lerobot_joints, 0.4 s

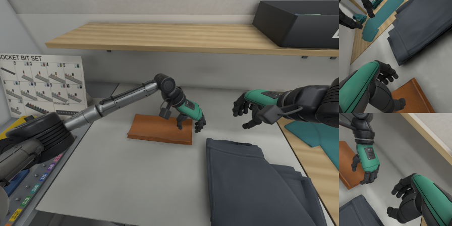R joints 80 76 -72 138 55 -60 48, 448 -163 985, 15 6 -99, 92 36 16, 30, tips 15 24 125, 21 69 125, 4 69 126, -13 70 121, -28 72 109. L joints 67 28 -66 91 80 -69 -37, 490 -10 863, 5 6 -100, -1 100 6, 49, tips 15 -15 124, 21 -79 125, 4 -79 125, -13 -79 121, -28 -81 109. Torso joints 243. Base. Head 8 38. Camera 140 12 1297, 70 11 -71, 14 -99 -2
{"right_j1.pos": 79.9, "right_j2.pos": 75.8, "right_j3.pos": -72.2, "right_j4.pos": 137.6, "right_j5.pos": 55.3, "right_j6.pos": -59.5, "right_j7.pos": 48.0, "right_grip.pos": 31, "right_thumb_x.pos": 14.8, "right_thumb_y.pos": 24.4, "right_thumb_z.pos": 124.8, "right_index_x.pos": 21.3, "right_index_y.pos": 69.2, "right_index_z.pos": 125.3, "right_middle_x.pos": 4.0, "right_middle_y.pos": 69.3, "right_middle_z.pos": 125.5, "right_ring_x.pos": -12.7, "right_ring_y.pos": 69.7, "right_ring_z.pos": 121.4, "right_little_x.pos": -27.9, "right_little_y.pos": 71.6, "right_little_z.pos": 109.2, "left_j1.pos": 66.5, "left_j2.pos": 28.2, "left_j3.pos": -66.0, "left_j4.pos": 90.8, "left_j5.pos": 80.3, "left_j6.pos": -68.8, "left_j7.pos": -37.3, "left_grip.pos": 51, "left_thumb_x.pos": 14.5, "left_thumb_y.pos": -14.8, "left_thumb_z.pos": 124.2, "left_index_x.pos": 21.2, "left_index_y.pos": -78.9, "left_index_z.pos": 125.4, "left_middle_x.pos": 3.7, "left_middle_y.pos": -79.2, "left_middle_z.pos": 125.4, "left_ring_x.pos": -13.0, "left_ring_y.pos": -78.7, "left_ring_z.pos": 121.1, "left_little_x.pos": -27.6, "left_little_y.pos": -81.5, "left_little_z.pos": 109.3, "t1.pos": 243.0, "forward.pos": 0.0, "left.pos": 0.0, "turn_left.pos": 0.0, "pan.pos": 8.0, "tilt.pos": 38.1}

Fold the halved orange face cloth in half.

{"right_j1.pos": 79.9, "right_j2.pos": 75.8, "right_j3.pos": -72.1, "right_j4.pos": 137.5, "right_j5.pos": 55.5, "right_j6.pos": -59.5, "right_j7.pos": 47.9, "right_grip.pos": 31, "right_thumb_x.pos": 15.0, "right_thumb_y.pos": 24.5, "right_thumb_z.pos": 124.8, "right_index_x.pos": 21.3, "right_index_y.pos": 69.2, "right_index_z.pos": 125.3, "right_middle_x.pos": 4.0, "right_middle_y.pos": 69.4, "right_middle_z.pos": 125.5, "right_ring_x.pos": -12.6, "right_ring_y.pos": 69.7, "right_ring_z.pos": 121.4, "right_little_x.pos": -27.9, "right_little_y.pos": 71.7, "right_little_z.pos": 109.2, "left_j1.pos": 66.0, "left_j2.pos": 28.3, "left_j3.pos": -66.1, "left_j4.pos": 90.6, "left_j5.pos": 80.0, "left_j6.pos": -68.3, "left_j7.pos": -37.7, "left_grip.pos": 52, "left_thumb_x.pos": 14.7, "left_thumb_y.pos": -14.6, "left_thumb_z.pos": 124.2, "left_index_x.pos": 21.2, "left_index_y.pos": -78.2, "left_index_z.pos": 125.4, "left_middle_x.pos": 3.7, "left_middle_y.pos": -79.3, "left_middle_z.pos": 125.3, "left_ring_x.pos": -13.0, "left_ring_y.pos": -78.8, "left_ring_z.pos": 121.1, "left_little_x.pos": -27.5, "left_little_y.pos": -81.7, "left_little_z.pos": 109.3, "t1.pos": 243.0, "forward.pos": 0.0, "left.pos": 0.1, "turn_left.pos": 0.0, "pan.pos": 8.0, "tilt.pos": 38.0}
